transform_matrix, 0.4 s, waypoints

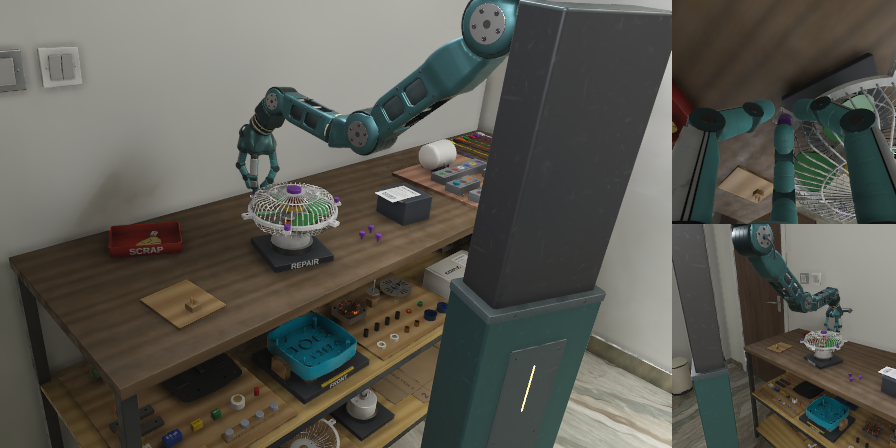R 589 264 968, 1 1 -100, -81 -59 -1, 17, tips 0 -19 152, 16 9 152, -11 6 147. Base. Camera -718 627 1530, 82 -37 -44, -38 -92 7
matrix: 0.593 -0.806 0.007 0.589 -0.806 -0.592 0.008 0.264 -0.002 -0.010 -1.000 0.968; gripper: 0.017; thumb: 0.000 -0.019 0.152; index: 0.016 0.009 0.152; middle: -0.011 0.006 0.147
base: 0.000 0.000 0.000

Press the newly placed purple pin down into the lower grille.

matrix: 0.592 -0.806 0.003 0.589 -0.806 -0.592 0.001 0.264 0.001 -0.003 -1.000 0.956; gripper: 0.026; middle: -0.023 0.014 0.156
